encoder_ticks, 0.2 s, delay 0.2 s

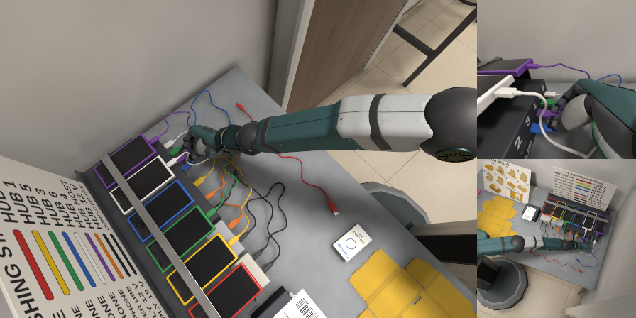R joints -35 98 35 -7 62, 697 489 39, 9 71 -70, 98 -18 -5, 2, tips 14 35 124, 16 59 125, 6 44 74. Torso joints 814. Base. Camera 396 501 719, 27 -16 -95, -64 -77 -5
1651,3161,2449,1970,2755,2,14,35,124,16,59,125,6,44,74,814,0,0,2048

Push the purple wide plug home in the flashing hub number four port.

1651,3159,2452,1969,2755,8,16,29,125,15,62,125,6,44,75,814,0,0,2048
